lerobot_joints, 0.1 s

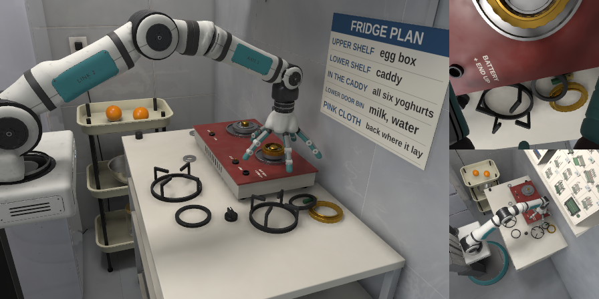R joints -8 56 58 0 66 76, 755 98 124, 0 0 -100, 38 -93 0, 158, tips 0 -116 128, 113 -37 129, 69 95 129, -69 95 130, -112 -37 129. Torso joints 697. Base. Camera 239 -820 626, 31 85 -42, 94 -33 2
{"j1.pos": -8.0, "j2.pos": 56.2, "j3.pos": 57.9, "j4.pos": -0.2, "j5.pos": 65.8, "j6.pos": 76.1, "grip.pos": 100, "thumb_x.pos": 0.0, "thumb_y.pos": -115.8, "thumb_z.pos": 127.9, "index_x.pos": 113.0, "index_y.pos": -36.6, "index_z.pos": 128.5, "middle_x.pos": 69.3, "middle_y.pos": 95.0, "middle_z.pos": 129.2, "ring_x.pos": -69.1, "ring_y.pos": 94.6, "ring_z.pos": 129.5, "little_x.pos": -112.3, "little_y.pos": -36.8, "little_z.pos": 128.6, "t1.pos": 696.7, "forward.pos": 0.0, "left.pos": 0.0, "turn_left.pos": 0.0}

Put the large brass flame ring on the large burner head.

{"j1.pos": -7.8, "j2.pos": 56.3, "j3.pos": 57.8, "j4.pos": -0.2, "j5.pos": 65.8, "j6.pos": 75.8, "grip.pos": 100, "thumb_x.pos": 0.0, "thumb_y.pos": -113.8, "thumb_z.pos": 129.9, "index_x.pos": 110.0, "index_y.pos": -35.5, "index_z.pos": 130.5, "middle_x.pos": 68.3, "middle_y.pos": 93.0, "middle_z.pos": 130.2, "ring_x.pos": -67.1, "ring_y.pos": 92.6, "ring_z.pos": 130.5, "little_x.pos": -109.3, "little_y.pos": -35.8, "little_z.pos": 130.6, "t1.pos": 696.7, "forward.pos": 0.0, "left.pos": 0.1, "turn_left.pos": 0.0}
